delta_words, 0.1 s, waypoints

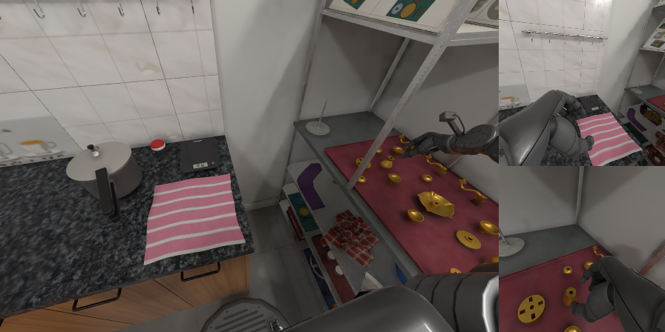R 585 453 517, -39 88 27, 58 0 81, 22, tips 15 21 125, 15 73 126, 6 43 74, -10 40 66, -22 39 60. L -396 200 109, 64 71 29, 21 20 -96, 40, tips 15 -20 124, 21 -74 125, 4 -74 125, -12 -75 122, -27 -77 109. Base. Head -18 45. Camera 565, 0 72 70, 100 -1 0

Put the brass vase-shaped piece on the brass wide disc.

R left 4 down 16 away 20 tipaway 0 open 1t500500500i500500500m500500498r500501500l500500500 L left 1 away 1 tipaway 0 open 1t500500500i500500500m500501500r500500500l500499500 B500500500
